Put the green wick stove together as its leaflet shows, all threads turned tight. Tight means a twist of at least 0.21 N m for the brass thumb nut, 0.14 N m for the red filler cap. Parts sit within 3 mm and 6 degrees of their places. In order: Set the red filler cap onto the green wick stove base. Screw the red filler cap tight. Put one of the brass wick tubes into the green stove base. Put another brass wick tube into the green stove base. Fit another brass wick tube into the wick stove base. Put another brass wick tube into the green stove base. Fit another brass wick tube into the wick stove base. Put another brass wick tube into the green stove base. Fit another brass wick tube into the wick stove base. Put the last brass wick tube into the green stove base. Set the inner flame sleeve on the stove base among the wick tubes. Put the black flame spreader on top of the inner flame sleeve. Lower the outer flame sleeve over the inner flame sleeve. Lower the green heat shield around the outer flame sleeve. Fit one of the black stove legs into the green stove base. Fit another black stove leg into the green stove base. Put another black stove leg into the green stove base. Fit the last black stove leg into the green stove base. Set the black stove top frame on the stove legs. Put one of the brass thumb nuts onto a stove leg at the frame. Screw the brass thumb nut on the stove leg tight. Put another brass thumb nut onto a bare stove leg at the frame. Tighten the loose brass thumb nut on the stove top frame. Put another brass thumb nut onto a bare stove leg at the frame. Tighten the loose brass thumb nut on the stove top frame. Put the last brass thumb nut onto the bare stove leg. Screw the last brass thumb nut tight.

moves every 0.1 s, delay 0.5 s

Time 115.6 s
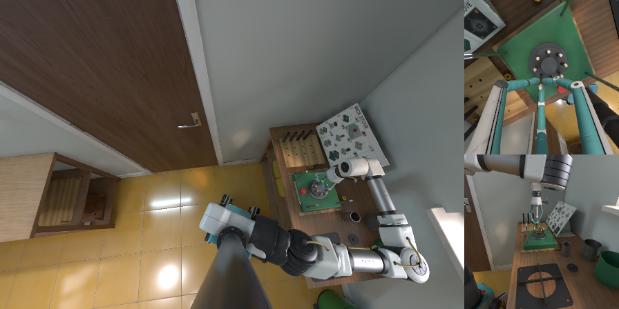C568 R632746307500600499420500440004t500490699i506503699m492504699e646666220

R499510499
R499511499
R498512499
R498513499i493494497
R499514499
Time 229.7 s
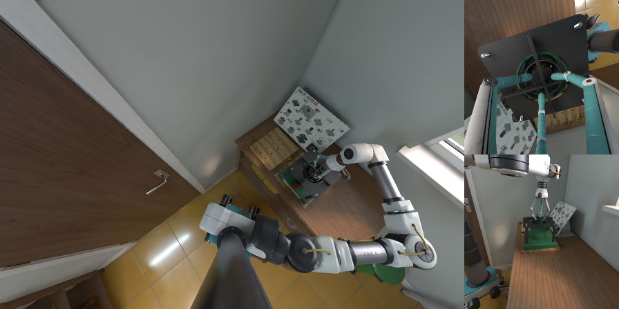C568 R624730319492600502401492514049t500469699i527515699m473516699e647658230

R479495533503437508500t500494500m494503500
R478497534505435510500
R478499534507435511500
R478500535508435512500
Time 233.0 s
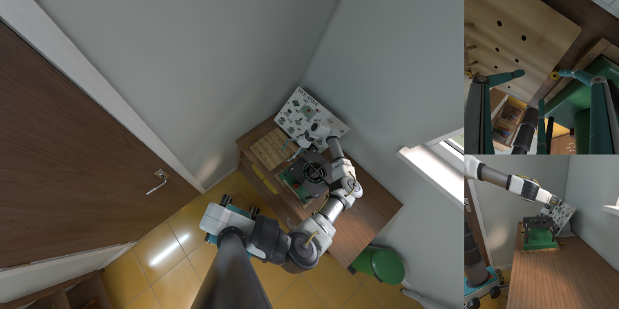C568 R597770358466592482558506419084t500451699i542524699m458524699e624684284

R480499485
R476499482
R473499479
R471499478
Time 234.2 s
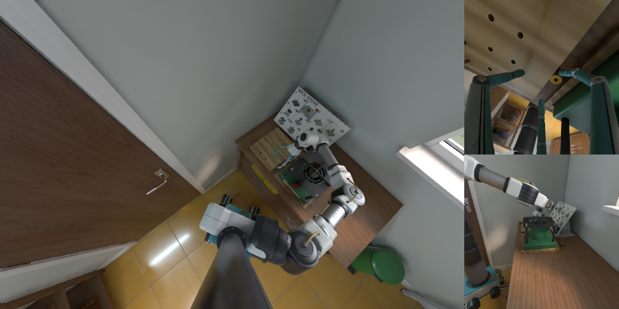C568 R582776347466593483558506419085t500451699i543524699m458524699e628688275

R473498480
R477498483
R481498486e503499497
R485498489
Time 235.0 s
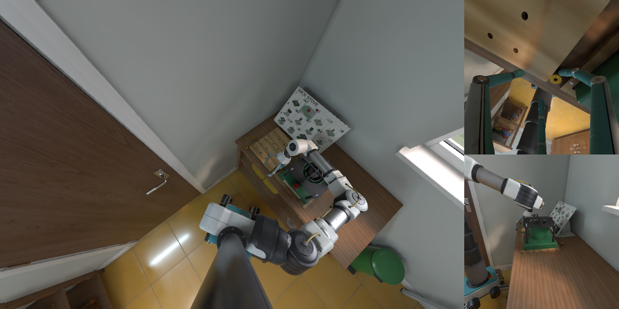C568 R565775333466593482558506419085t500451699i543524699m458524699e630690269

R501486499504494498500t500508500i493496500m507496500
R502491497507488495500t500512500i490494500m510494500
R503496495509483493500t500512500i490494500m510494500
R503498495510480492500t500512500i490494500m510494500
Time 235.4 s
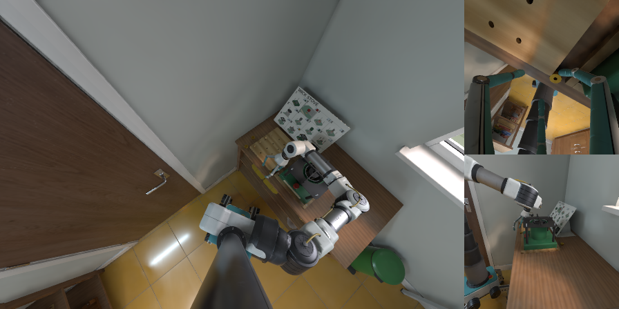C568 R562774331466592482558506419085t500451699i543524699m458524699e631688269

R503499495510479492500t500511500i490494500m510494500
R503499495510479492500t500507498i491495498m509495498
R502499495510479492500t500501500i499500500m501500500
R502499494509479491500t500502500i497498500m503499500
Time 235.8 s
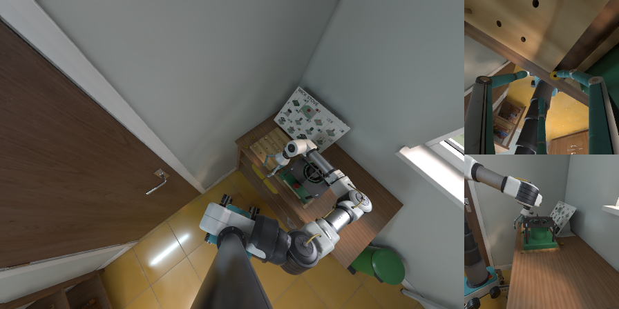C568 R563770331469594484562508422069t500459699i536521699m464520699e632686269

R502499494508479491500t500513497i484491496m515491496
R502500494508479490500t500500501i499500500m500499500
R502500495507479490500
R502500495506481491500t500493502m492505503
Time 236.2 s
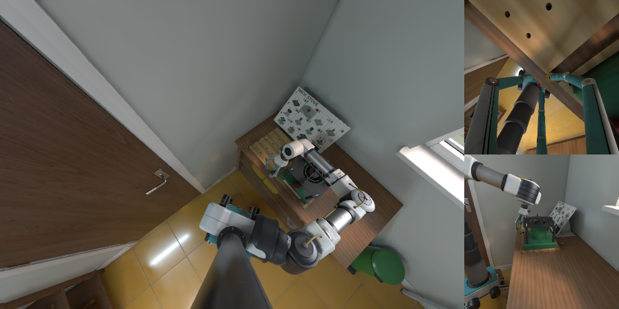C568 R565770330481598490581509441038t500474698i522513698m478513698e633683269

R501499497504487493500i503501501
R500498498502493496500
hold
R499499499
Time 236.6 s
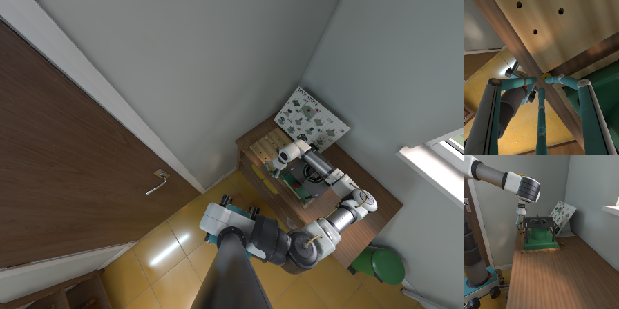C568 R567771329491599495591506460021t500481698i514508697m486508697e634682269

hold
hold
hold
hold
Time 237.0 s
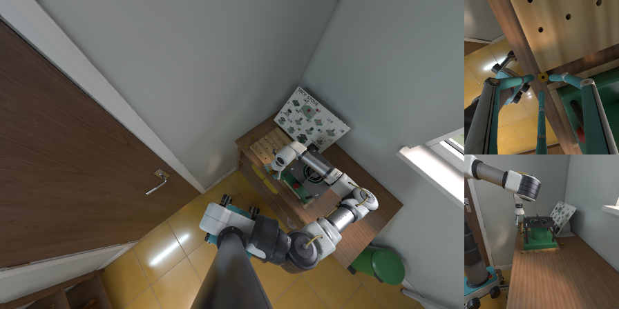C568 R569771328500600500597500476038t500474700i522513699m478513700e634680271

R499500500
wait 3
R500508499500498500500t500498500i501501500m498501500
R500516499500496500500
R500522499t500499500m499501500
R500521500t500503500i497498500m503498500
R499515500t500509500i492495500m508495500
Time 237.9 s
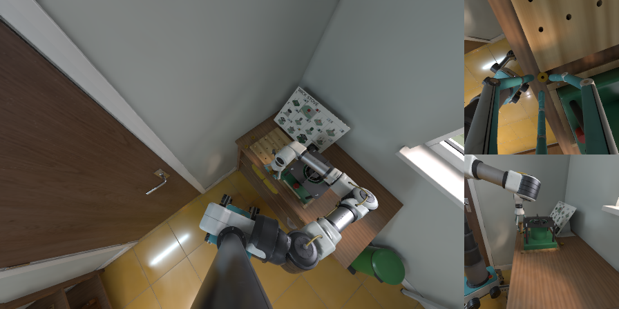C568 R569771328500600500597500477038t500474700i522513699m478513700e634680271

Rt500512500i490494500m511494500
R499502500t500504499i495497498m506497498
Rt500505497i492495496m507496496
Rt500505497i492494496m506496496
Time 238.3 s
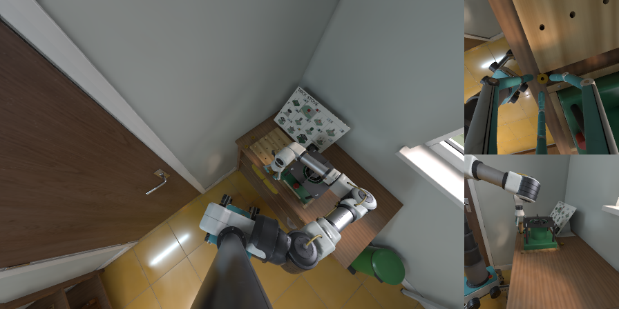C568 R569775328500600500598500479042t500472700i523514700m476514700e633682271

R499498500500499500500t500509498i491493497m507496498
R499488499500498500500
R499476499500495500500
R500459499500488500500i491492497
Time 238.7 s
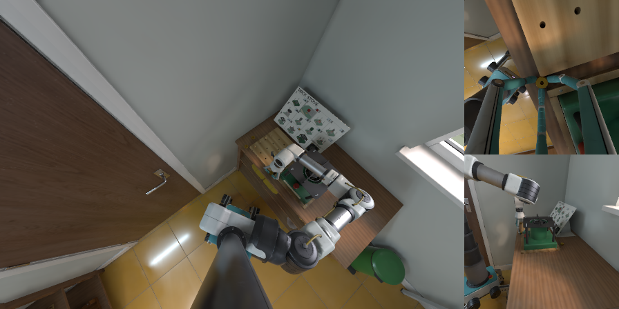C568 R569779328500600500598500480024t500481700i516510700m486508699e632684271

R500445498500480500500
R502434497500474500500
R504428494500471500500t500509497i490491496m508495497e512462494
R508427492500470500500t500510497i488490496m509494497e513460490
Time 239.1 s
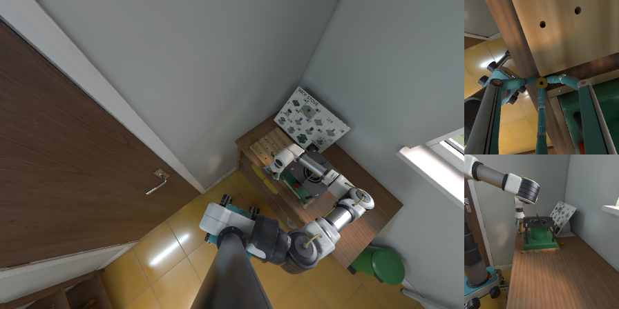C568 R569779328500600500598500481022t500482699i515510698m487508698e633683270

R511427489500469500500t500512496i487489495m511493496
R516429485499469500500
R521432480499469500500
R528438474499470499500i487488495
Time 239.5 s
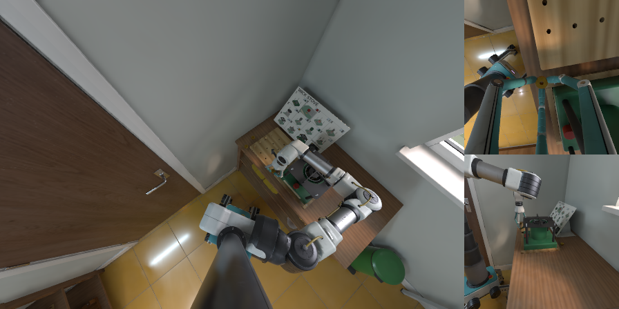C568 R570761328500600500600500502022t500482699i515510699m487508698e636673269

R535446468499470499500
R542457463500469500500
R548469459500469500500t500511497m509492497
R552481455500469500500
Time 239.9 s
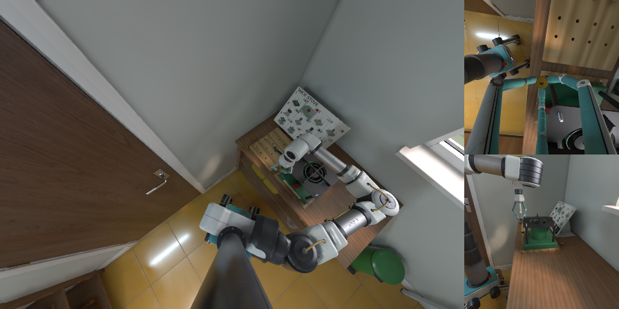C568 R574738324500600501593500536021t500482699i515510699m487508698e641661264

R554490453499469499500
R554496452499469499500
R554499453499469499500
R553500454500470500500
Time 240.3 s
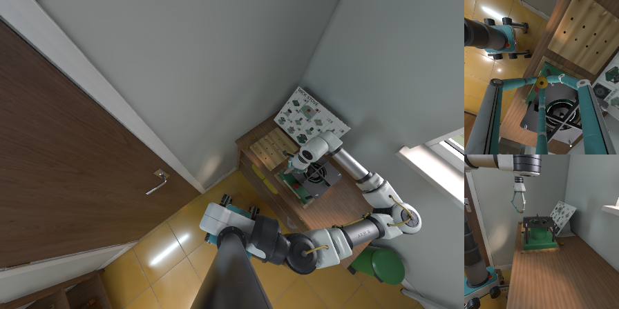C568 R586722315500600501576500565021t500482699i516509699m488508698e647654246

R548502458500472500500
R537506467500479499500
R523509479499486499500
R511508489499492499500t500508498i492491497m504496499
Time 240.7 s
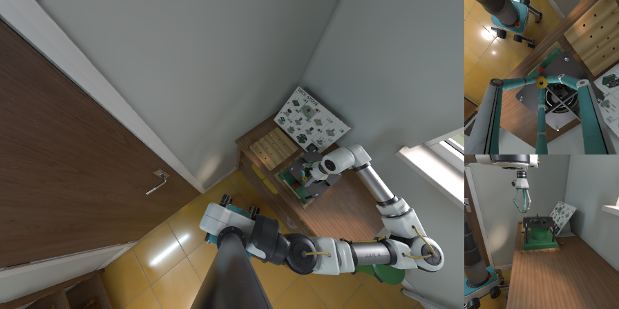C568 R602719303500600500554500584021t500482699i515509699m487507698e648653227

hold
Rt500509497m505496498
hold
hold
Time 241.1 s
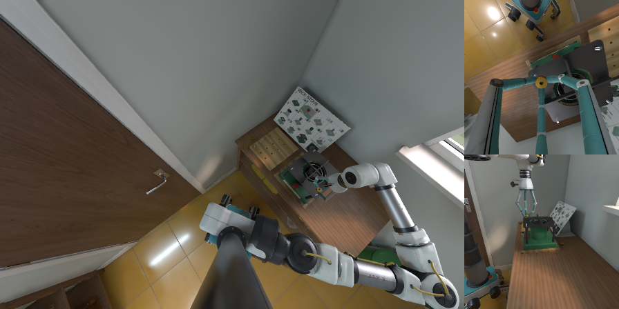C568 R618720290499600501526499597021t500482699i515509699m487507698e645652205

hold
hold
hold
R498498501
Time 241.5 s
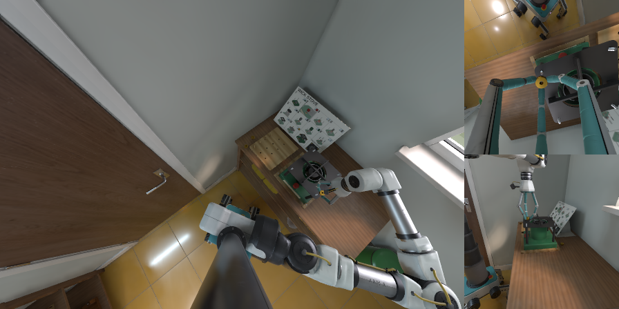C568 R621722287500600500519500598022t500481699i516509699m487508699e644651202

hold
hold
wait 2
R496504498i491490496m504496498
R493510498
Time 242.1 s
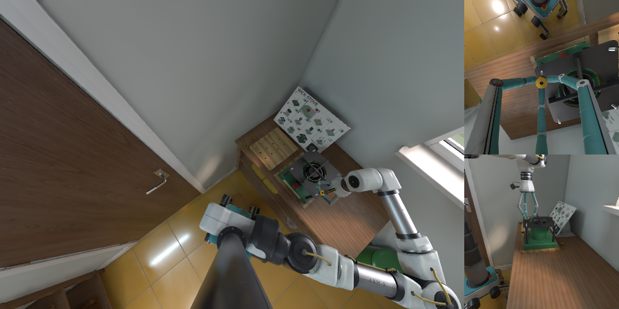C568 R621722287500600500519500598022t500481699i516509699m487508699e644652202

R492516497
R493518498
R495516499
R497514499
R498513499
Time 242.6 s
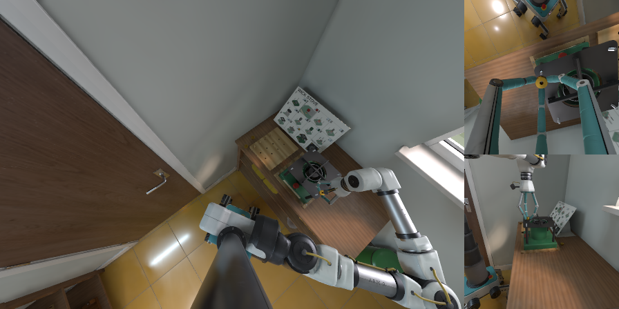C568 R620723287500600500519500598022t500481699i516509699m487508699e644652202

R498513499
R499509499
Ri491491496m503496499
hold
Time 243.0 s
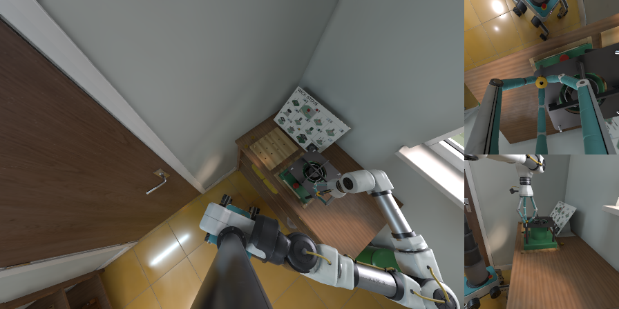C568 R619728287500600500519500598022t500481699i516509699m487508699e644652202

hold
hold
hold
hold
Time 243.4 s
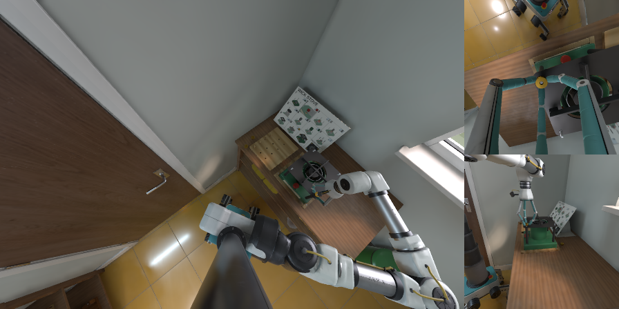C568 R619732287500600500519500598022t500481699i516509699m487508699e644653202

R499500499
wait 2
R499499499500524500500t500512496i487488494m507493497
R499499498500548500500t500517494i480483490m515488493
R499499498500567500500t500519494i478482490m517486493
R499499497500574500500t500514496i485487494m508492497
R498499497500577500500t500513496
R498499498500578500500t500514496
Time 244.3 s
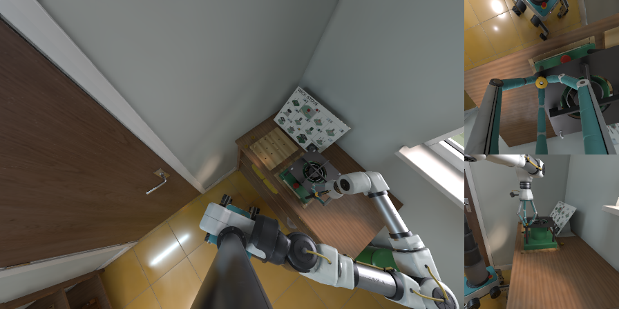C568 R619733287500600500520500598022t500482699i516509699m487508699e644653202

R498500498500578500500m508491496
R497499498500578500500
R497499499500578500500
R497499499500578500500t501516494i482487492m510490495
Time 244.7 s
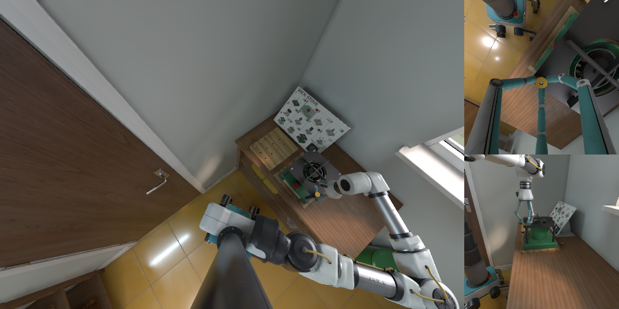C568 R619733286500600500584500554021t500481699i516508699m488507699e644653201

R497499500500578500500t501514495i484489493m507491496
R497499500500579500500i485489494
R497499501500579500500m508492497
R497499501500578500500
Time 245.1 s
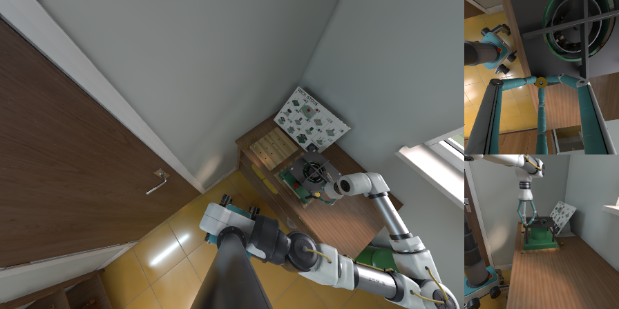C568 R619733286500600500598500482021t500481699i516507699m488507699e644652201

R497499501500578500500
R498499501500578500500
R498499502500578500500
R499499502500578500500
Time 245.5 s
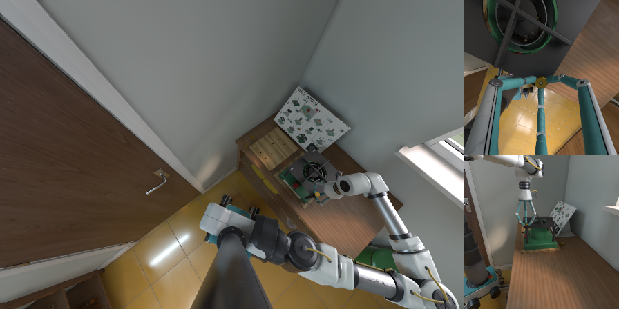C568 R618733286500600500541500409021t500481698i515508698m486506698e644653201

R499499502500578500500
R499499502500579500500t500515496i485486494m511491496
R500499501500579500500t500517495i483484492m513489494
R500499501500578500500t500518494i481483490m516488493
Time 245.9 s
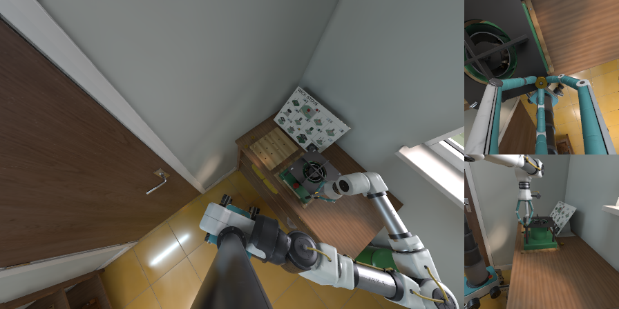C568 R618733286500600500468500405021t500481698i515508698m486507699e644653201

R501499501500578500500t500519494i479482490m516487493
R501499500500578500500
R501499500500578500500
R501499499500575500500t500514496i484486493m512490495
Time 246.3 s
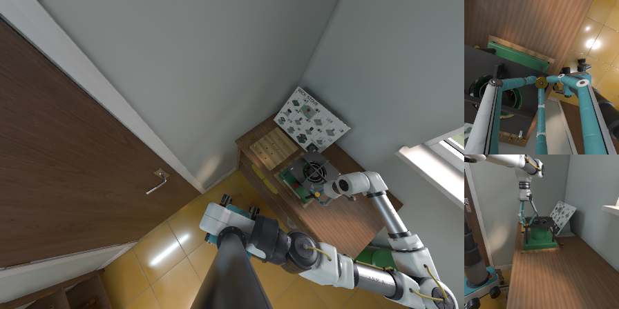C568 R618733287500600500404500473021t500482698i515509699m487507699e644653202

R501499499500555500500t500505499i494495498m504496499
R500499499t500499500i500501500m499500500
Rt500499500i501501500m498500500
Rt500498500m498500500
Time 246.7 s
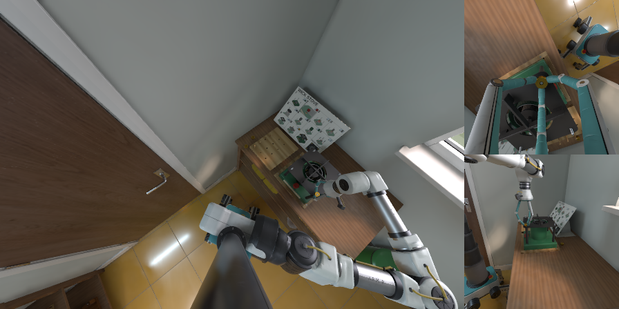C568 R618733287500600500411500546020t500482698i515508698m487507699e644653202

Rt500498500i501501500m498501500
Rt500496500i502502500m497502500
Rt500499500i502502500
Rt500499500i502501500m496502500
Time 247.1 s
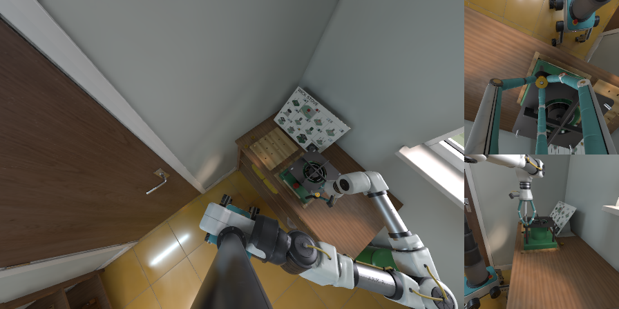C568 R619733287500600500451500587024t500480699i518510699m486509699e644653202

Rt500499500m496502500
R498499500500497500500i501501500m496502500
R498499499500477500500t500498500i501501500
R498499499500454500500
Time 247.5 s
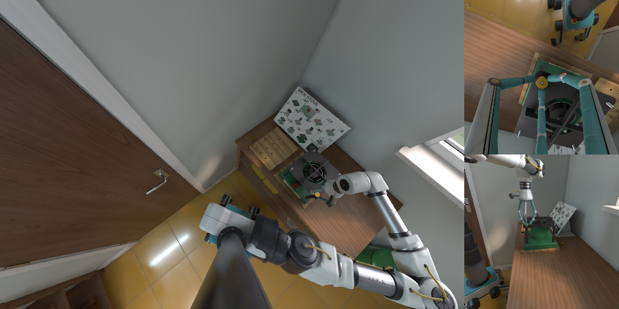C568 R619733287500600500451500587030t500477699i519511699m484510699e644653202

R498499498500436500500t500499500
R498499498500428500500t500500501
R498499498500425500500
R498499498500423500500
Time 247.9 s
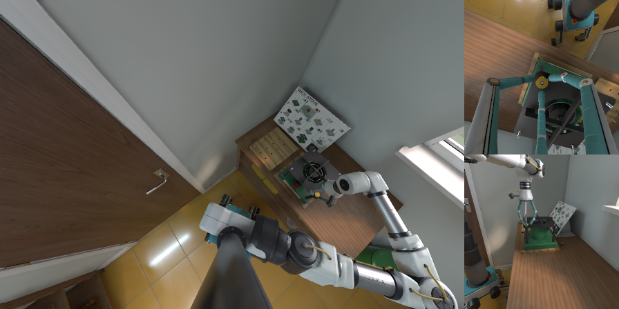C568 R619733287500600500450500586036t500476699i521512699m479512699e644653202

R498499499500423499500
R498498499500423499500
R498498500500423499500
R498498500500423500500
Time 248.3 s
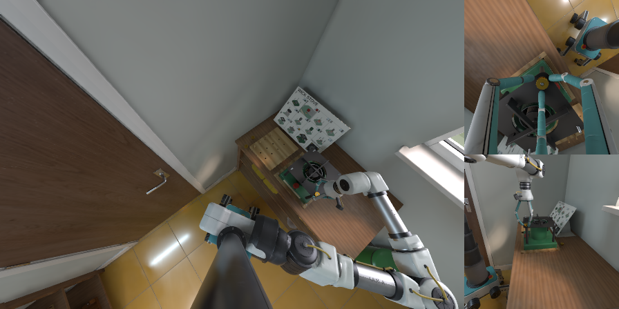C568 R619733286500600500407500537037t500475699i522513699m478513699e644653202

R498499500500423500500
R498499499500423500500
R498499499500423500500
R499499500500423500500
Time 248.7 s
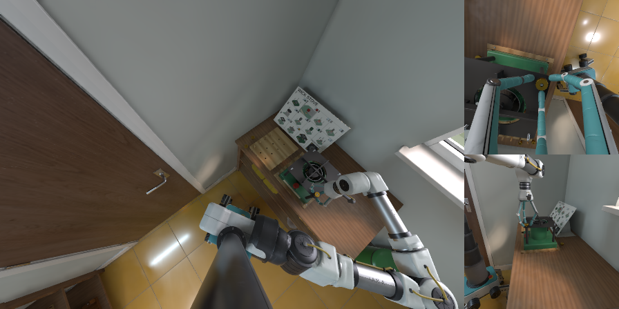C568 R619733286500600500411500455037t500475700i522513699m478513699e644653202

R499499500500423500500
R499499500500423500500
R498499500500423500500
R498498499500424500500
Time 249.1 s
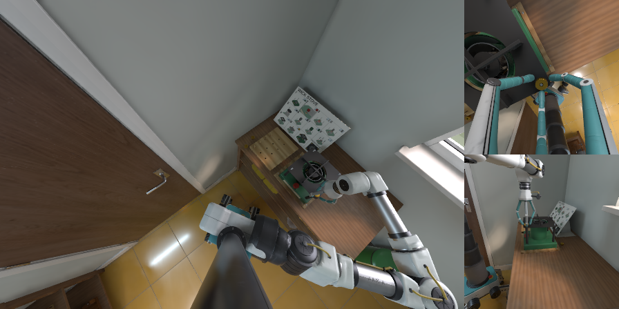C568 R618733286500600500475500403037t500475700i522513699m478513699e644653202

R498498499500424500500
R499499499500423500500
R499499500500423500500
R499499500500423500500
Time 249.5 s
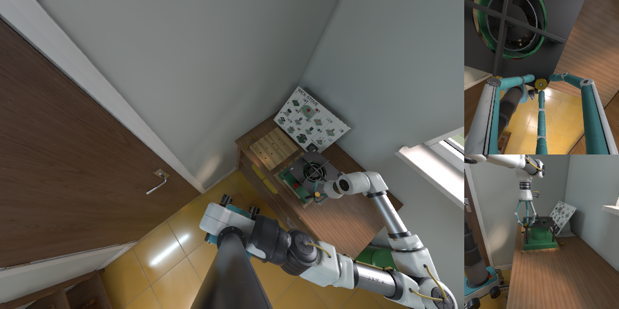C568 R619733286500600500556500417037t500475700i522513699m478513699e644653202

R498499500500423500500
R498499500500427500500t500503500i498499501m501499501
R498499500500447500500t500509500i493496501m506496501
R498499500500469500500t500506500i491495500m509495500
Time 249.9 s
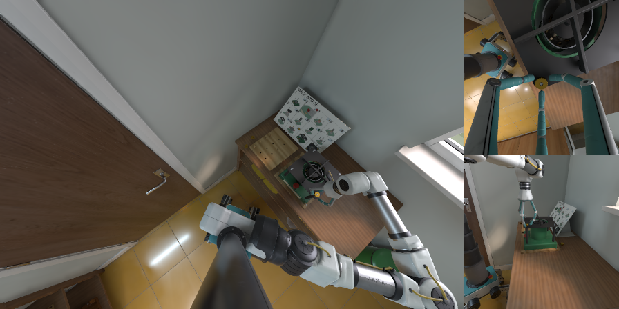C568 R619733286500600500600500497037t500475700i522513699m478513699e644653202

Rt500506500i494497500m505497500
R499499499t500505499i495497498m504498499
Rt500511496i488491495m512494495
Rt500515494i482488492m517490492
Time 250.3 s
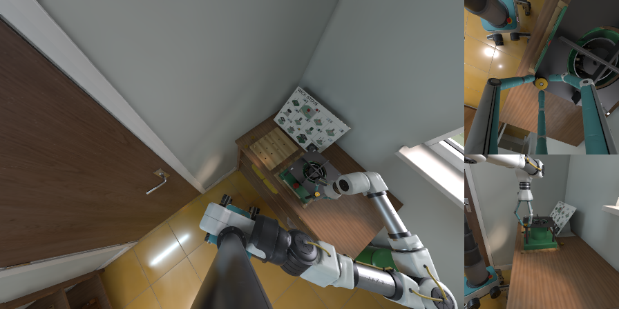C568 R618733286500600500573500568031t500479700i519511700m480511700e644654202

Rt500515494i481488492m518490493
R499498499t500517494i479487491m519489492
Rt500519494i477486490m521488491
Rt500519493i476485489m522487490
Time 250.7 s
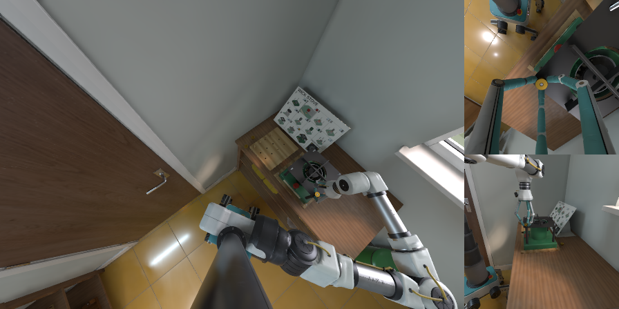C568 R618733286500600500565500576023t500482700i516510700m484509700e644654202

hold
Rm522486490
hold
hold
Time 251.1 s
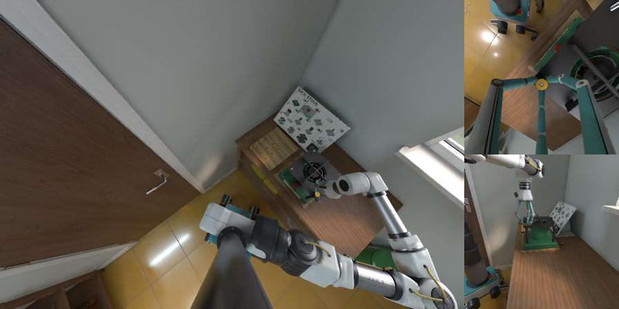C568 R618733286500600500565500576021t500483699i515509700m486508699e644653202

R499498500500524500500
R499498500500547500500
R499498499500566500500i475487489
R499498499500573500500t500513496i481492493m514489494
R499498499500576500500
R499498500500577500500t500515495i479491492m516488493
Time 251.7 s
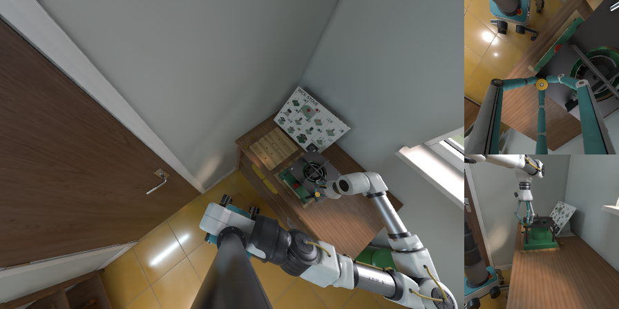C568 R618733286500600500565500576021t500483699i515508699m486508699e644653201

R499498499500577500500t500518495i477489491m519487492
R499498499500577500500t500520493i475488489m521485490
R499498499500577500500
R499498499500577500500
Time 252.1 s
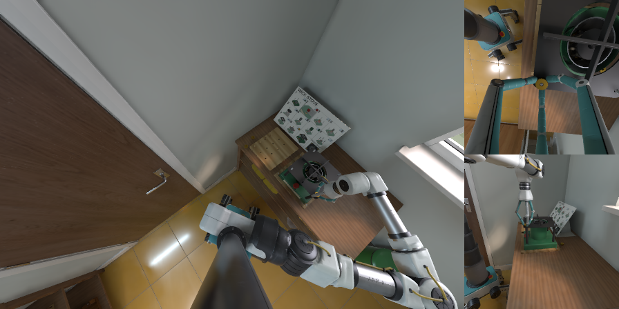C568 R618733286500600500598500518021t500483699i516508699m486509699e644653201

R499498499500577500500i476488490
R499498500500577500500
R498498500500577500500
R498498500500577500500
